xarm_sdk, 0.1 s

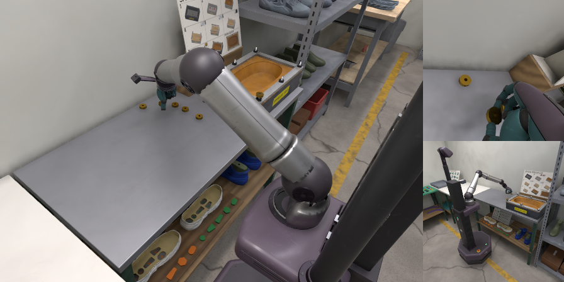R 688 -169 867, 0 0 -100, 70 -71 0, 13, tips 17 27 107, 18 66 108, 7 44 66, -10 41 59, -21 41 53. Base. Camera -1 533 1509, 41 -65 -64, -81 -58 7
arm.set_servo_cartesian([688.3, -168.9, 866.5, 179.8, 0.1, 44.8])
arm.set_gripper_position(115)
arm.move_thumb(17.3, 26.8, 106.5)
arm.move_index(17.7, 65.5, 108.3)
arm.move_middle(6.7, 43.9, 66.1)
arm.move_ring(-9.7, 40.8, 58.5)
arm.move_little(-21.5, 40.5, 53.5)
base.move(0.0, 0.0, 0.0)

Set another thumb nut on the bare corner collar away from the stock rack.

arm.set_servo_cartesian([671.0, -216.9, 902.7, 180.2, -0.2, 45.3])
arm.set_gripper_position(0)
arm.move_thumb(17.2, 28.7, 105.3)
arm.move_index(18.1, 60.9, 106.5)
arm.move_middle(6.6, 43.9, 64.1)
arm.move_ring(-9.7, 41.5, 57.7)
arm.move_little(-21.3, 40.8, 52.2)
base.move(-0.1, -0.1, 0.0)
